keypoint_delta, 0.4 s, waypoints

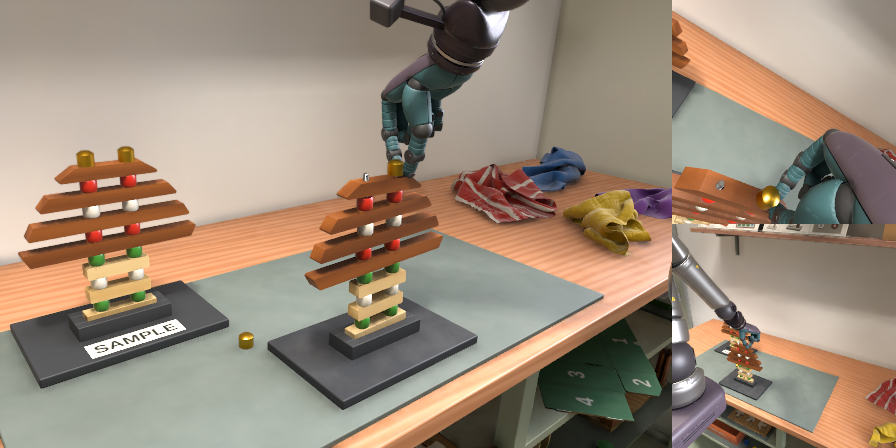R 86 152 644, 0 100 0, -42 0 91, 0, tips 14 38 123, 17 56 123, 6 45 72, -10 41 64, -22 40 59. Base. Camera 394, 1 33 94, 100 -4 0

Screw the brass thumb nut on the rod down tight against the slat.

R500501500504500489494500510t499490501i501510502m500500500r500500499l500500500 B500500500
